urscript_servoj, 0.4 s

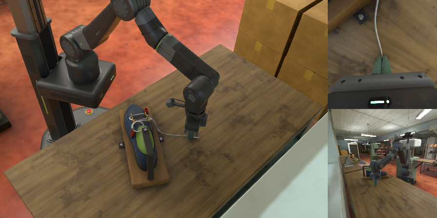R joints 21 52 57 0 71 155, 629 -287 12, 0 0 -100, -7 100 0, 3. Torso joints 378. Camera 699 -1028 946, -16 66 -74, 96 27 3
servoj([0.3651, 0.9114, 0.9917, 0.0031, 1.2409, 2.7038])
rq_move(248)
set_torso([0.378])

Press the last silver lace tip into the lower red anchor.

servoj([0.3130, 0.8673, 0.9740, -0.1461, 1.3313, 2.6774])
rq_move(254)
